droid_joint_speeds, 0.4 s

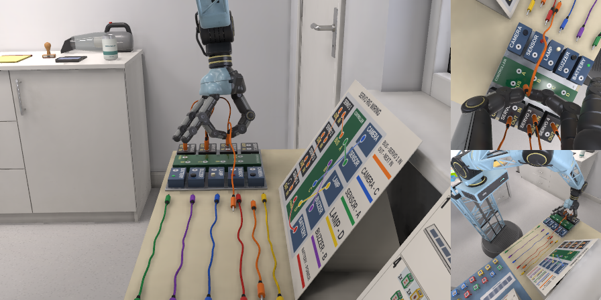R joints 0 71 41 86 113 -61 66, 722 253 85, 0 -27 -96, -100 -6 2, 3, tips 0 -14 158, 30 123 159, 0 12 162, -30 126 156. Torso joints 580. Base. Camera 340 -862 463, 30 89 -33, 95 -33 -2

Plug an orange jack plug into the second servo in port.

[-0.22, 0.16, 0.03, -0.29, -0.08, -0.06, -0.35, 1.00, 0.000, 0.000, 0.000, 0.000, 0.000, 0.000, 0.000, 0.000, 0.000, 0.000, 0.000, 0.000, 0.000, 0.000, 0.000, 0.000]
